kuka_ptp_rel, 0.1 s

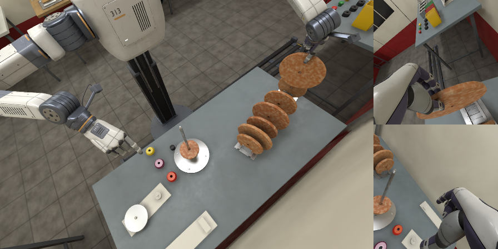R joints 97 84 -103 131 -116 44 -147, 469 -274 1125, 13 6 -99, 90 41 14, 60, tips 15 -5 124, 15 98 125, 6 43 74, -10 41 66, -21 39 59. L joints 97 53 -122 65 -106 84 -60, 577 566 1037, 1 -3 -100, 25 -97 3, 8, tips 11 -23 127, 20 -46 118, 5 -47 117, -10 -38 59, -21 -38 54. Torso joints 831. Base. Camera 797 -174 1634, -45 17 -87, 59 80 -15

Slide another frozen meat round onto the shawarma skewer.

R: PTP_REL {A1 -0.08, A2 -0.04, A3 -0.06, A4 0.01, A5 -0.19, A6 -0.07, A7 0.12}
L: PTP_REL {A1 -2.35, A2 -0.87, A3 -0.03, A4 -1.48, A5 0.11, A6 -1.91, A7 0.59}
L: GRIP(0.0)
